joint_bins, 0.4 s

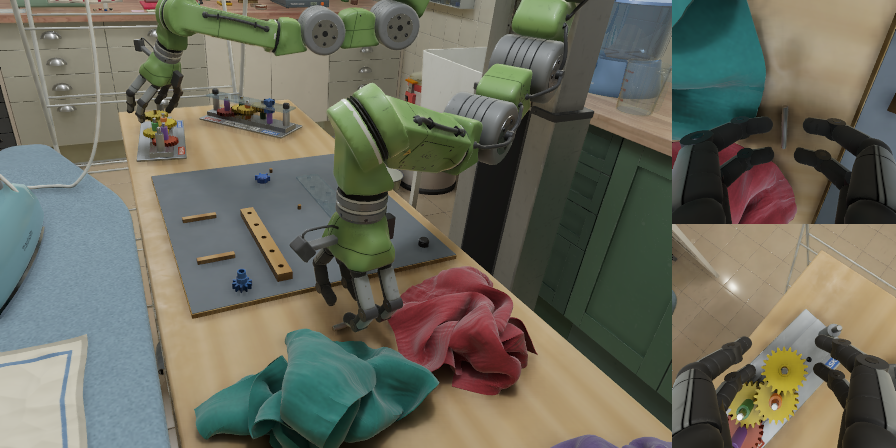R joints 10 23 51 29 11 -96 160, 693 -383 68, 30 -37 -88, -78 -62 0, 70, tips 18 -43 147, 18 43 147, -18 43 147, -18 -43 147. L joints 27 17 38 55 125 142 -165, 536 428 22, 0 0 -100, 13 -99 0, 29, tips 18 26 131, 18 -19 131, -18 -18 131, -18 19 131. Torso joints 704. Base. Camera 787 893 454, -37 -79 -49, -91 40 4

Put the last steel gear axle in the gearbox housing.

128 128 128 128 128 128 128 143 128 128 128 128 128 128 128 128 128 128 128 128 128 128 128 128 128 128 128 38 128 124 128 128 128 128 128 128 128 128 128 128 128 128 128 128
